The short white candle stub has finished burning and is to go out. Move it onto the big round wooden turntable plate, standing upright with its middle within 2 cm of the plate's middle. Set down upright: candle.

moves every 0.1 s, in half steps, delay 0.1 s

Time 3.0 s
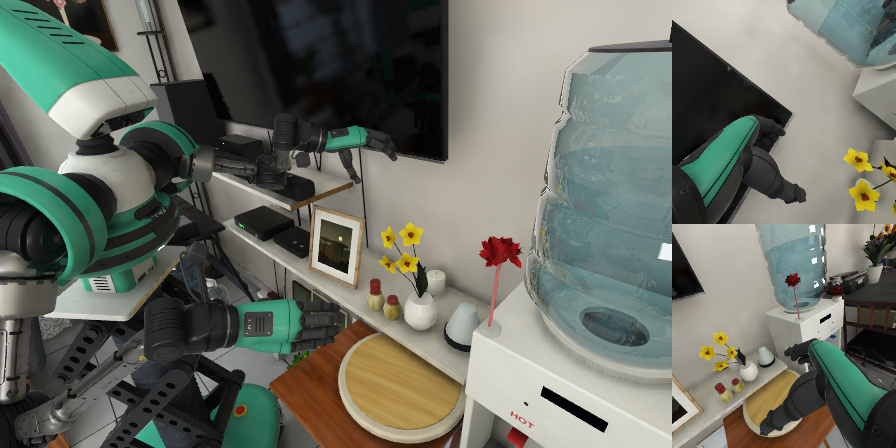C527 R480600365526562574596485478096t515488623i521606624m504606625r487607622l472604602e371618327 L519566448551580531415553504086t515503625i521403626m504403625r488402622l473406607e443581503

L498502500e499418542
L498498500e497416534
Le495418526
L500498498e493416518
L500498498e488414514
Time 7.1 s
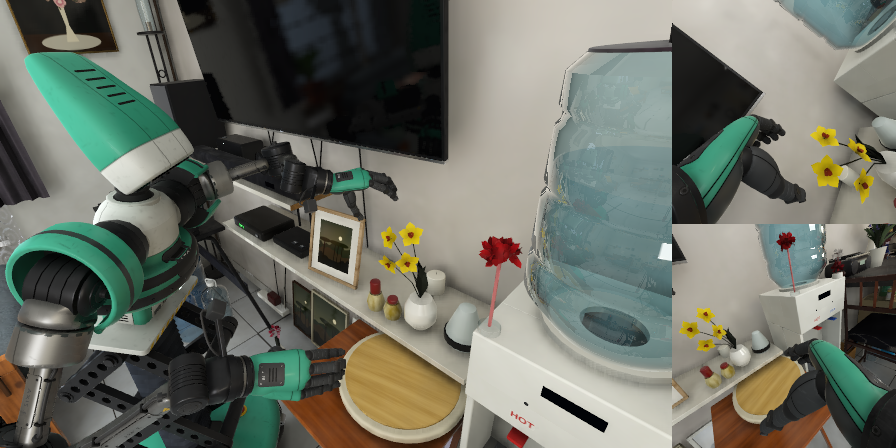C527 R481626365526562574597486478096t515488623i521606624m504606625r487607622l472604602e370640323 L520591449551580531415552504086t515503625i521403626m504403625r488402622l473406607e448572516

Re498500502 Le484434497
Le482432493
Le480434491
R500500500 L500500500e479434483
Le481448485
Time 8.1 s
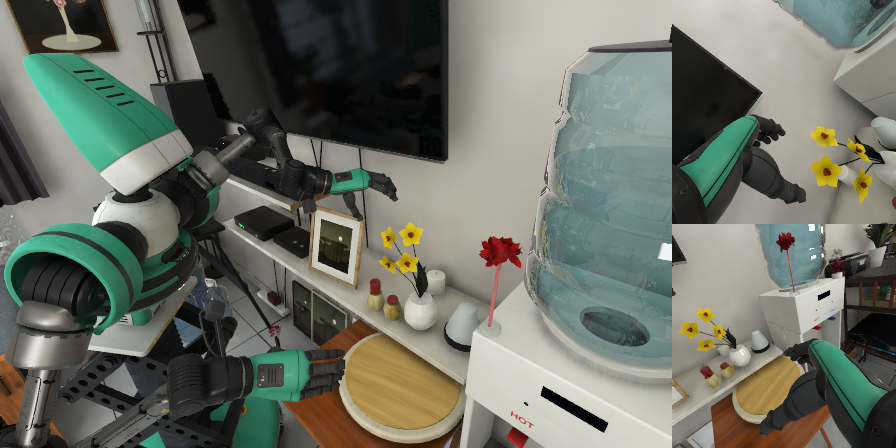C527 R480626365526562574597486478096t515488623i521606624m504606625r487607622l472604602e370640323 L520591449551580531415553503086t515503625i521403626m504403625r488402622l473406607e441548513

L511508520504510508500
L523518541509520516500
L538532561511528522500e470522555
L548544564511532524500e472526551
L556558564513536524500e479530541
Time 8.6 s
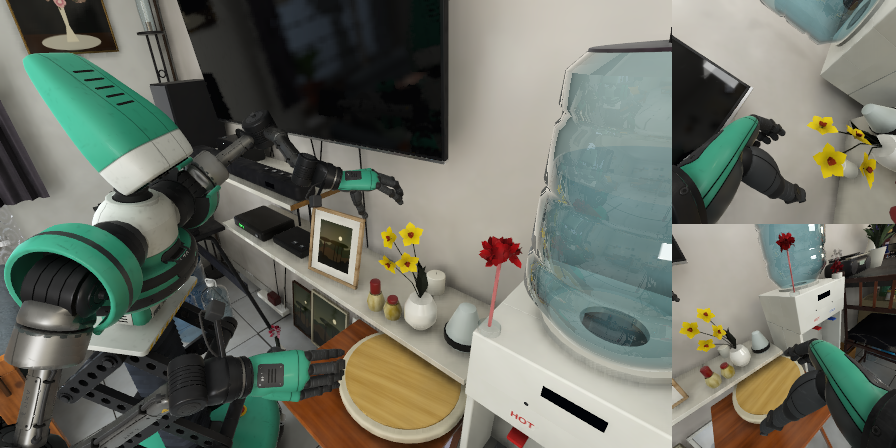C527 R480626365526562574597486478096t515488623i521606624m504606625r487607622l472604602e370640323 L525596457546584529411542519086t515503625i521403626m504403625r488402622l473406607e438551520

L558570558513538522500e489534530
L560574550513540518500e499530518
L557574540512544514500e508528506
L555570526512544508500e516530497
L552566514512544502500e524536491
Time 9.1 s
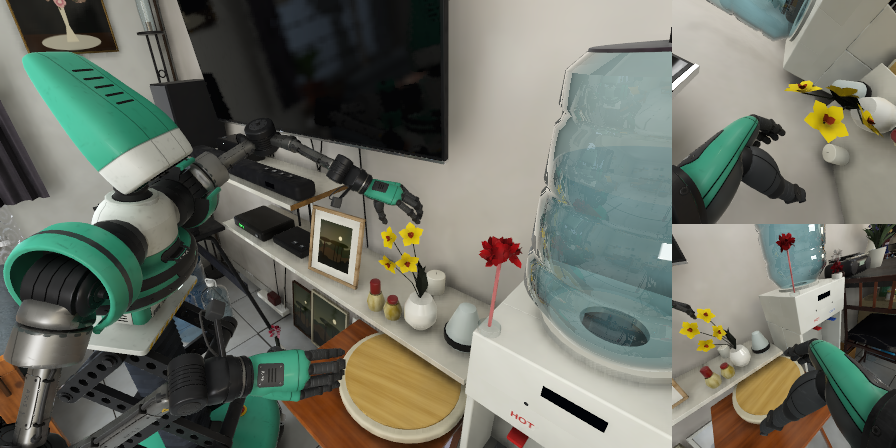C527 R480626365526562574597486478096t515488623i521606624m504606625r487607622l472604602e370640323 L539613470541588524419523553086t515503625i521403626m504403625r488402622l473406607e436558526

L554550506518542497500e529528479
L554544504526538495500e535518467
L546540504534532497500e537510459
L538536509538526501500
L528530511540522507500
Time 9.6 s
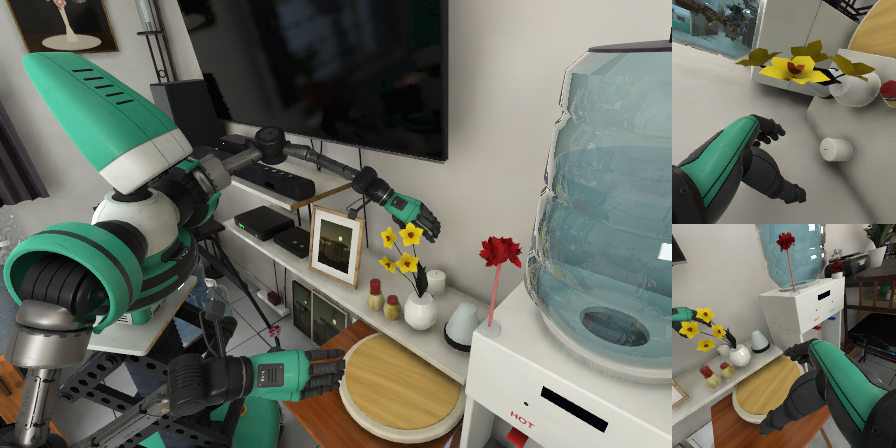C527 R480626365526562574597486478096t515488623i521606624m504606625r487607622l472604602e370640323 L552625473549582528440508580086t515503625i521403626m504403625r488402622l473406607e444564520

L518526509538518511500
L510522506537518515500
L506520504533518517500
L504518500529518519500
L504516494525518519500
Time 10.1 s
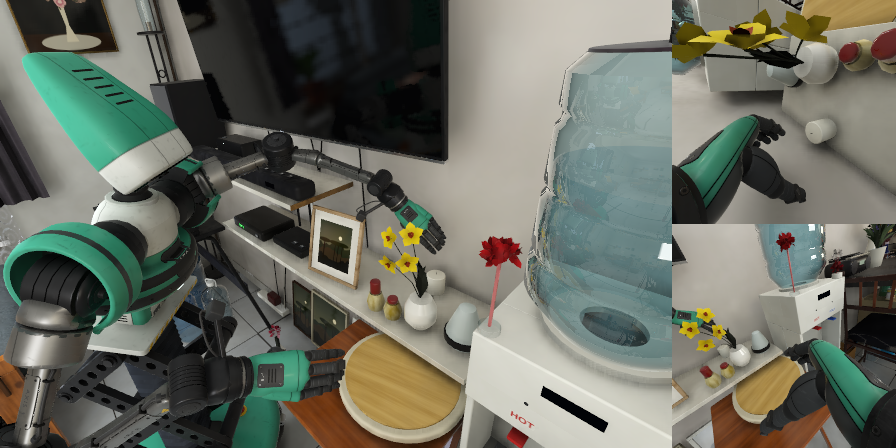C527 R480626365526562574597486478096t515488623i521606624m504606625r487607622l472604602e370640323 L556632476545576546456475586086t515503625i521403626m504403625r488402622l473406607e451567509

L504514488519520521500
L507514482513518520500
L513522478503514516500
L519534475494510512500
L519546479488502506500
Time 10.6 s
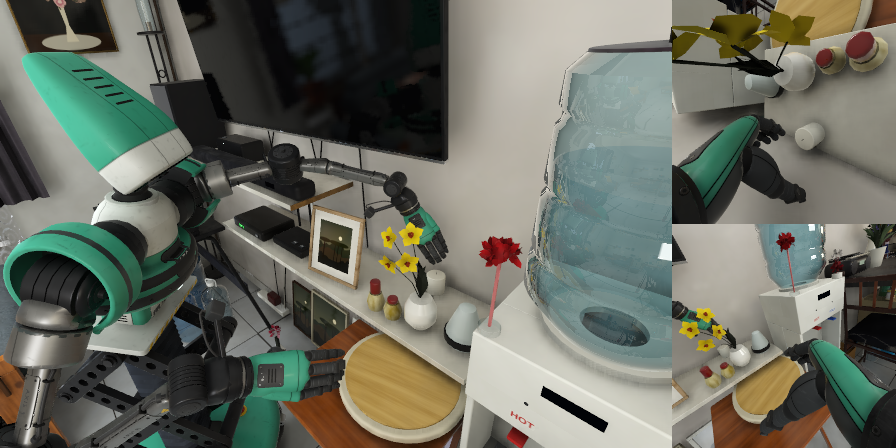C527 R480626365526562574597486478096t515488623i521606624m504606625r487607622l472604602e370640323 L558637472540578548474459588086t515503625i521403626m504403625r488402622l473406607e457573497

L518548485488496500500
L512532494492496498500
hold
hold
hold
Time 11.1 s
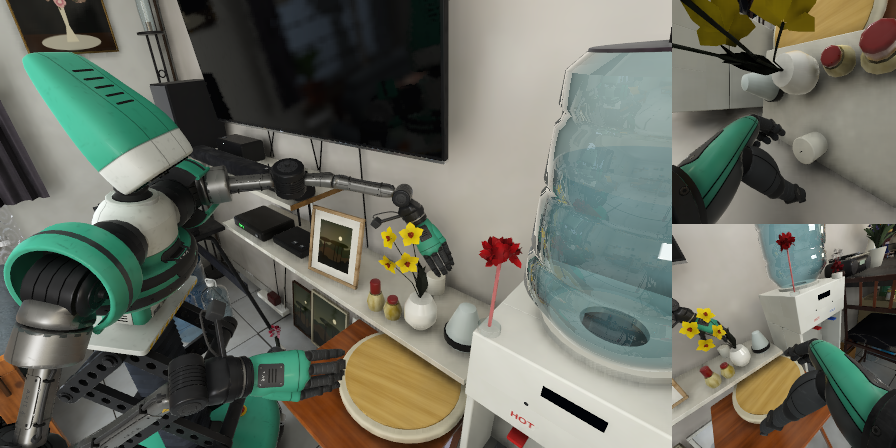C527 R480626365526562574597486478096t515488623i521606624m504606625r487607622l472604602e370640323 L561645469538582543474465590086t515503625i521403626m504403625r488402622l473406607e459582489

L500500500
hold
L502510502498498498500
L508526504496496494500
L512544506494492492500
L510552502492490492500
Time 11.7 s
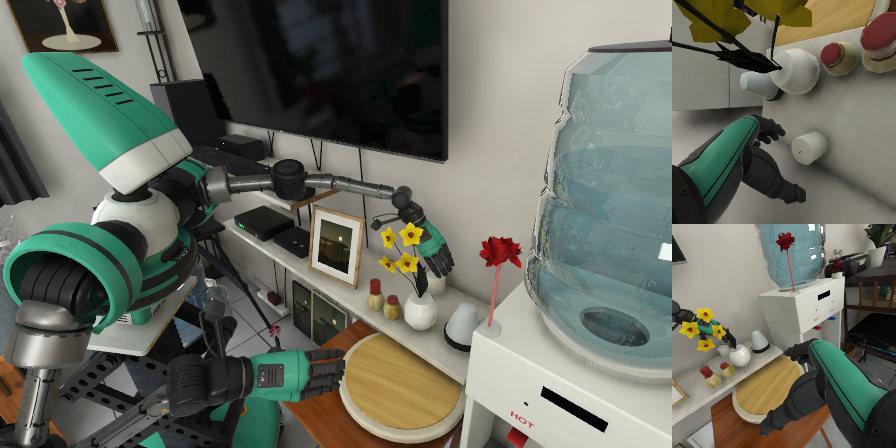C527 R480626365526562574597486478096t515488623i521606624m504606625r487607622l472604602e370640323 L562647469539582542472467590086t515503625i521403626m504403625r488402622l473406607e459584489

L508552500492488492500
L506550498494488492500e496520498
L506544500496490492500
L506538502498492494500
L506532502500494496500
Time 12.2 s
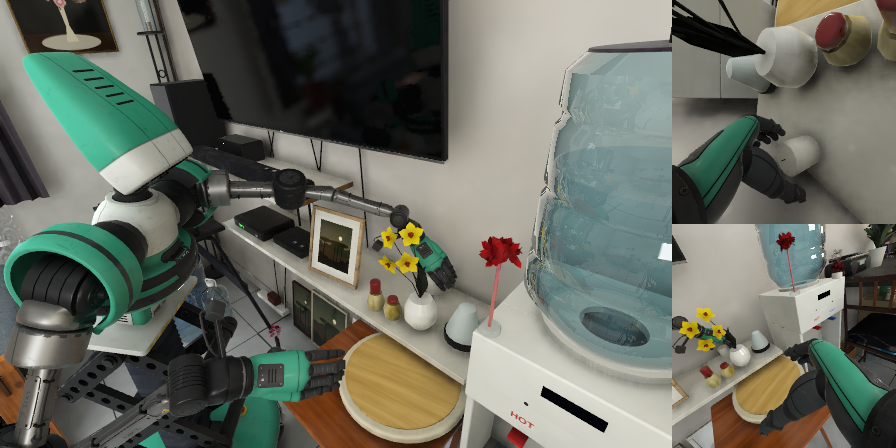C527 R480626365526562574597486478096t515488623i521606624m504606625r487607622l472604602e370640323 L564660470540582541462474589086t515503625i521403626m504403625r488402622l473406607e459590488

L504528500500494496500
L504518502
hold
L500500500
hold
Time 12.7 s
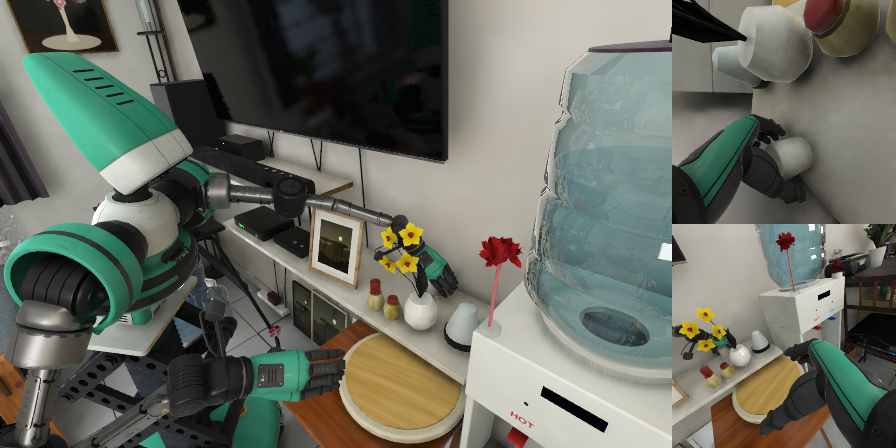C527 R480626365526562574597486478096t515488623i521606624m504606625r487607622l472604602e370640323 L565666470541581543457476587086t515503625i521403626m504403625r488402622l473406607e459595484

hold
Lt500497500i500504500m500505500r500505500l500506502
hold
Lt500497500m500505500r500505500l499506501
Lt500497500i500503500m500505500r500505500l499501500
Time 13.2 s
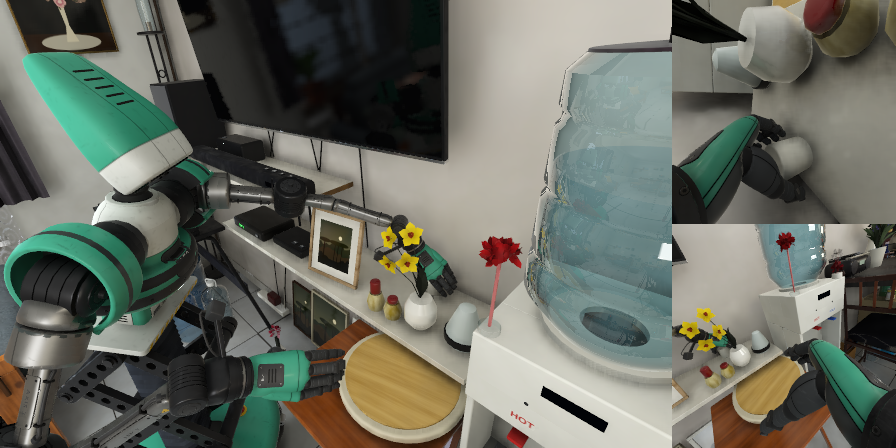C527 R480626365526562574597486478096t515488623i521606624m504606625r487607622l472604602e370640323 L565666470541581543457476587080t515501625i521406626m504406625r488406622l474413610e459595484

Li500503500m500505500r500505500l499499499
Lt500497500i500503500m500505500r500505500l499498498
Li500503500m500505500r500505500
Lt500498500i500503500m500505500r500505500
Lt500498500i500503500m500505500r500505500l500503499
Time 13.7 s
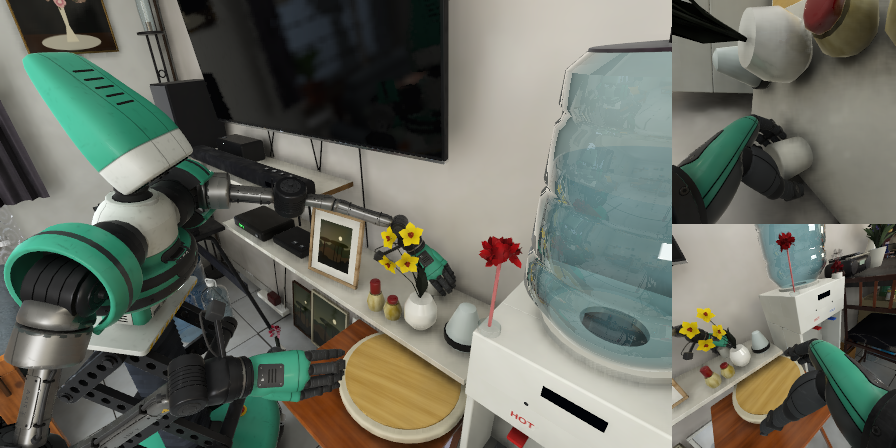C527 R480626365526562574597486478096t515488623i521606624m504606625r487607622l472604602e370640323 L565666470541581543457475587070t515497625i521410626m504414625r488413622l473416610e459595484

Lt500498500i500503500m500505500r500505500l500506500
Lt500498500i500503500m500505500r500505500l500506500
Lt500498500i500503500m500505500r500505500l500506500
Lt500498500i500504500m500505500r500505500l500506500
Lt500497500m500501500r500505500l500506500
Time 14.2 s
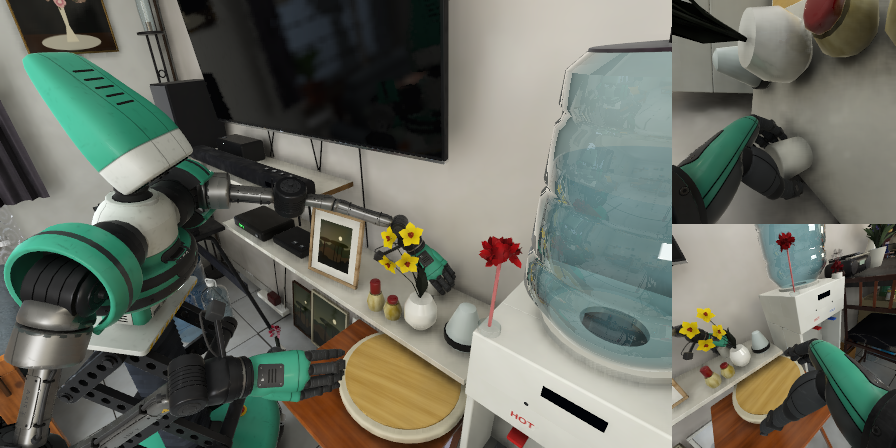C527 R480626365526562574597486478096t515488623i521606624m504606625r487607622l472604602e370640323 L565666470541581543457476587061t515494625i521415626m504421625r488421622l473422609e459595484

Li500504500m500499500r500505500l500506500
Lt500497500i500504500r500505500l500505500
Lt500497500i500504500r500505500l500505500
Lt500496500i500499500r500505500l500505500
Li500502500m500502500r500497500l500493500
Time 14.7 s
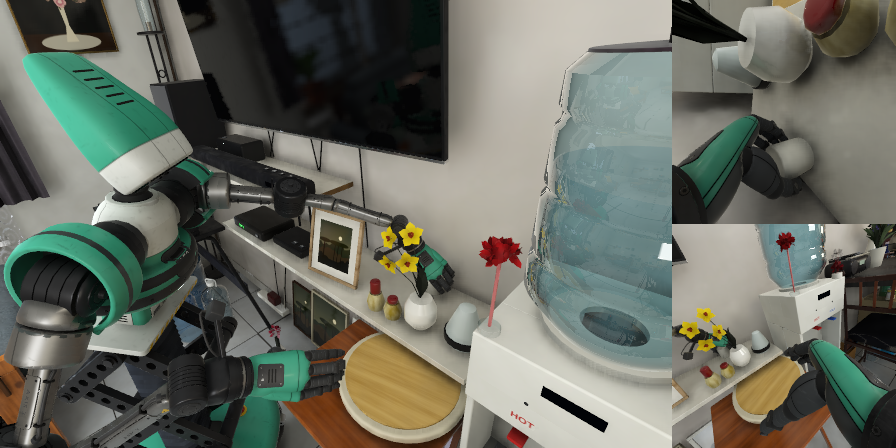C527 R480626365526562574597486478096t515488623i521606624m504606625r487607622l472604602e370640323 L565666470541581543457476587056t516491625i521419626m504422625r488429622l473431609e459595484

Lt500486499i500508499m500504499
Lt501478497i500514498m500507499
Lt501475496i500515498
L500494500t502473495i500518497m500510498r500501500l500501500
L500482502502502502500i499519497r500504500l500504500
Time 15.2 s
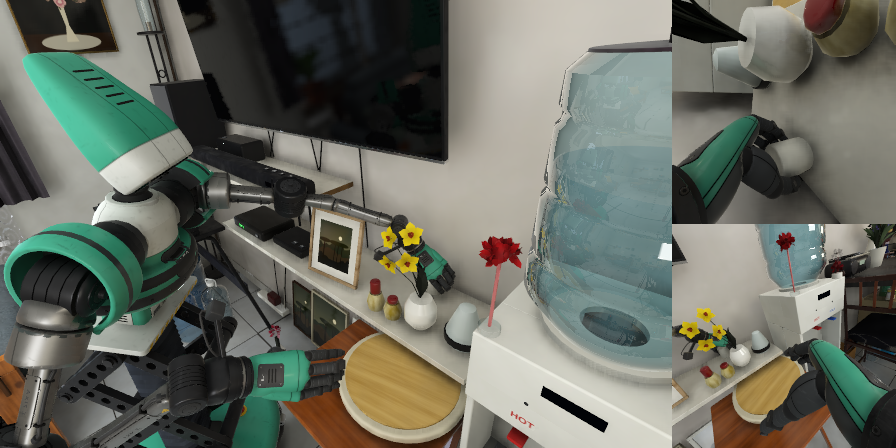C527 R480626365526562574597486478096t515488623i521606624m504606625r487607622l472604602e370640323 L565666470541581543457476587050t515487625i521420626m504424625r488426622l473424609e459595485

L502468504502506504500m500510498
L504454504
L504448502500506502500
L504446502500506502500
L502460500
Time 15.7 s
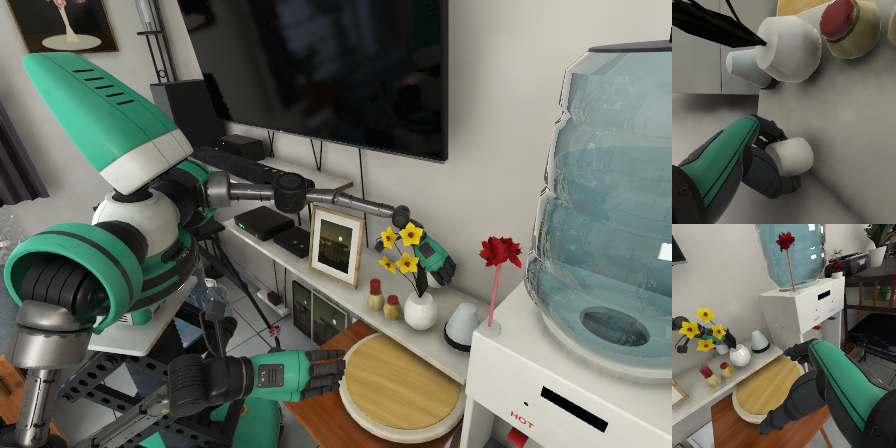C527 R480626365526562574597486478096t515488623i521606624m504606625r487607622l472604602e370640323 L566658471541581542461474588050t515487625i521420626m504424626r488430622l473428609e459591485

L500480500
hold
hold
hold
L498470502500502500500
L498440504
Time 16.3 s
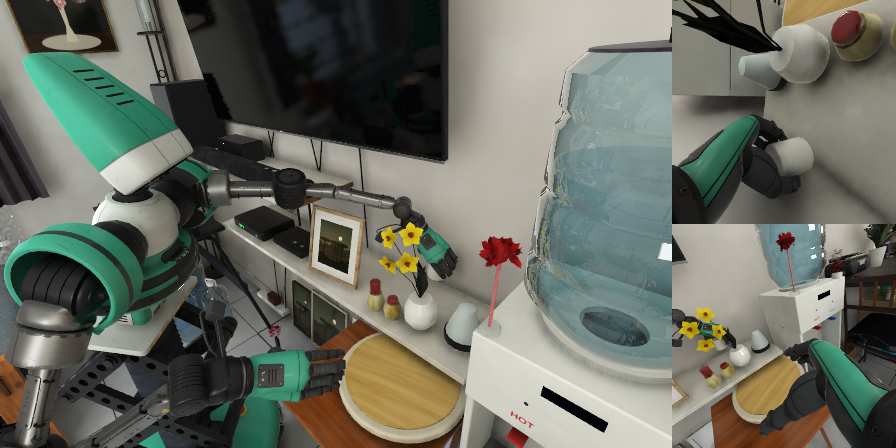C527 R480626365526562574597486478096t515488623i521606624m504606625r487607622l472604602e370640323 L566653471541581541463474589050t515487625i521420626m504424626r488430622l473428609e459589486

R498498500 L494424506e497448532
L486432506500500500500
L476440513502496498500
L467450519502492498500
L453464528500490498500
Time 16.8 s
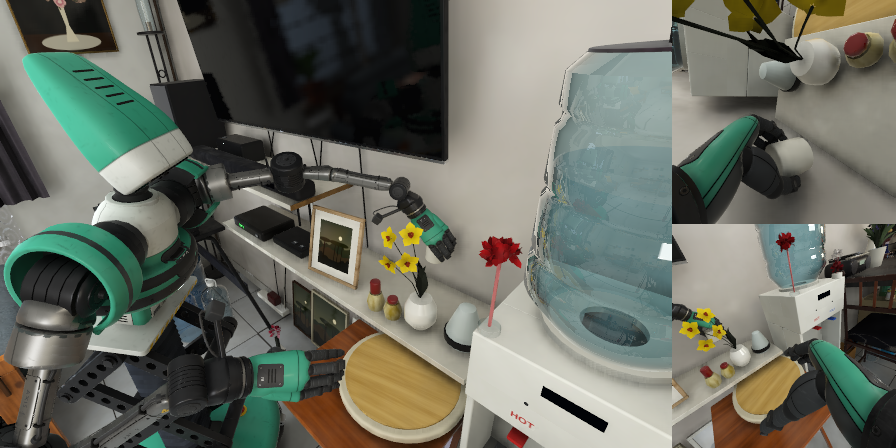C527 R480626365526562574597486478096t515488623i521606624m504606625r487607622l472604602e370640323 L564637472542581542463474589050t515487625i521420626m504424626r488430622l473428609e458577496

L439478532498490498500
L425490540500490498500e453454582
L415494545500490500500e443464584
L417490541500492500500e443480578
L425484532500492500500e446488568
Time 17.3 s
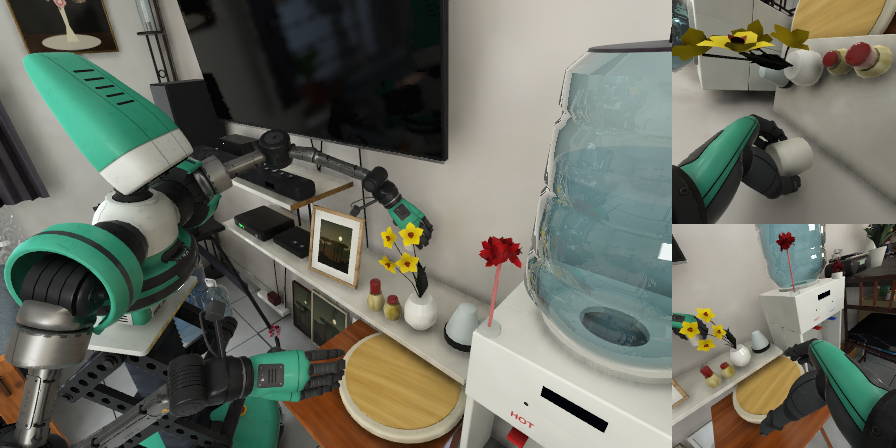C527 R480626365526562574597486478096t515488623i521606624m504606625r487607622l472604602e370640323 L548632481540580545455475585050t515487625i521420626m504424626r488430622l473428609e446565516

L437470522500494500500e452486550
L446460512500496500500e457482537
L456444497500496500500e465478525
L462430487e471476517
L463416475500498502500e476472509
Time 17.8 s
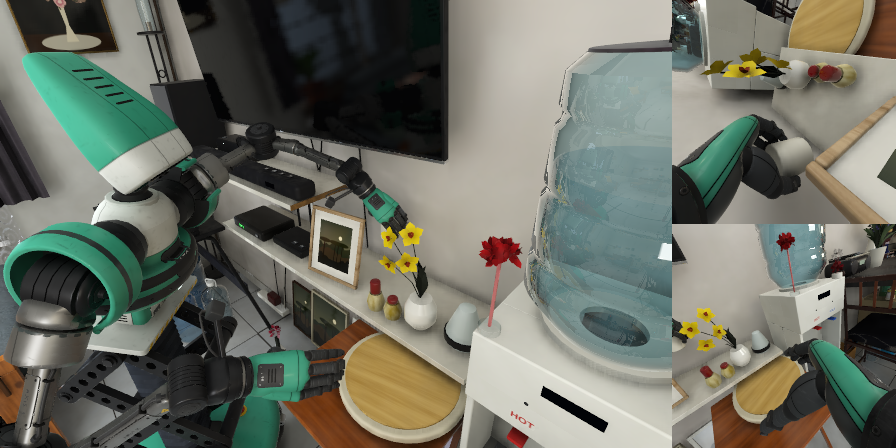C527 R480626365526562574597486478096t515488623i521606624m504606625r487607622l472604602e369640324 L532624485539580546450476583050t515487625i521420626m504424626r488430622l473428609e434561529

L463404467e484466499
L463400455500502502500e490466492
L462404445500506502500e494462486
L462412435502510504500
L460420427502512504500
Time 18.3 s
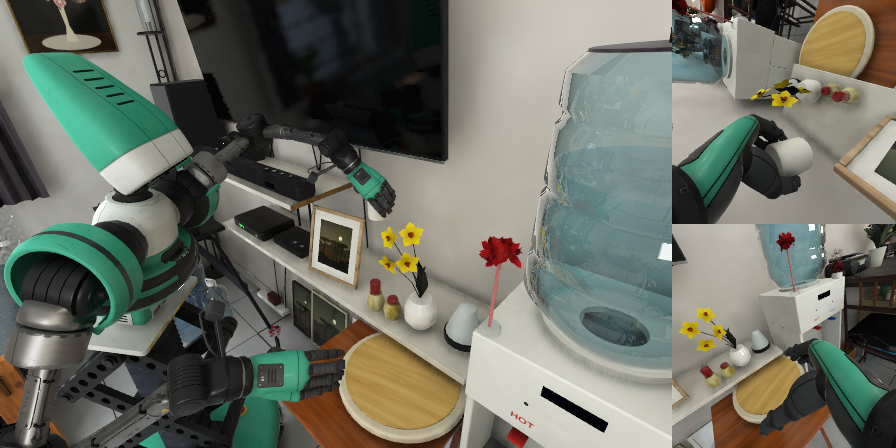C527 R480626365526562574597486478096t515488623i521606624m504606625r487607622l472604602e370640323 L522601476539581545451476584050t515487625i521420626m504424626r488430622l473428609e430554529

L461440419502516502500
L465460411502520500500e513470468
L473486403502524500500e521476461
L479506397500526500500e529484457
L487532398498526500500e535496457
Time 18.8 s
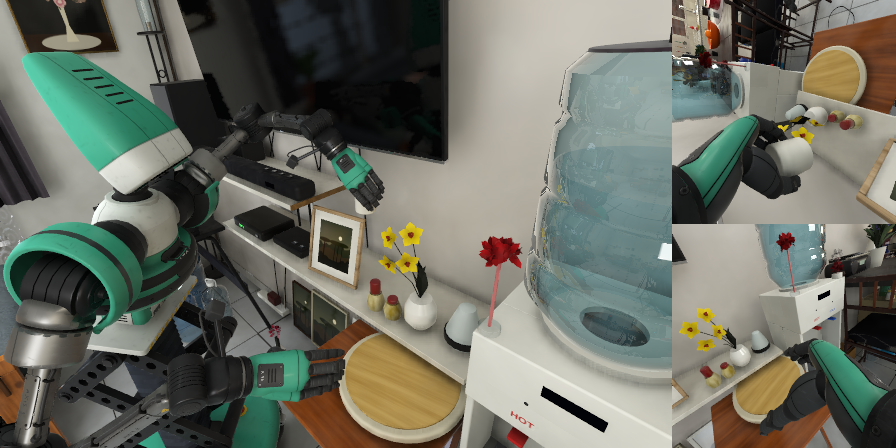C527 R480626365526562574597486478096t515488623i521606624m504606625r487607622l472604602e369640324 L514588454544580540465474590050t515487625i521420626m504424626r488430622l473428609e433545521

L493546402498526500500
L501562410498524500500
L507572418498524500500
L516582427498522502500e544530453
L520590435498520502500e542534453
